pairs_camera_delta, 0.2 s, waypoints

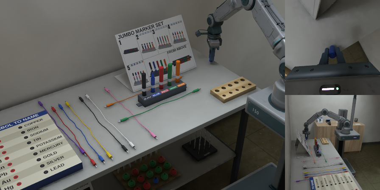R 387 -212 2046, 2 82 57, -4 -57 82, 20. Base. Camera 1055, -2 -82 -58

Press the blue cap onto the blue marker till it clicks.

position x=-42 y=-33 z=-72 rotation rx=-0.3 ry=+0.1 rz=-0.1 grip=-20 | base forward=+0 left=+0 turn_left=+0.0
